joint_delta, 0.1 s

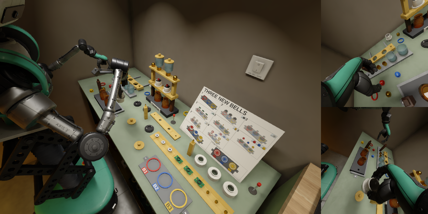R joints 34 35 -22 122 72 -94 -23, 397 -101 1002, 0 -1 -100, 26 96 -1, 37, tips 15 20 124, 24 72 125, 6 72 125, -10 43 56, -22 42 51. L joints 8 40 5 125 33 -89 21, 458 320 957, 0 1 -100, -100 -7 0, 38, tips 14 -21 125, 24 -73 125, 7 -73 126, -10 -40 63, -21 -38 58. Torso joints 291. Base. Camera 172 -760 1443, 48 62 -62, 81 -59 4

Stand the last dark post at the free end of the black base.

R500500500500501500500485t500511498i500494499m500495499r500499500l500500500 L590502459374515545449501t500500500i500500500m500500500r500500502l500500501
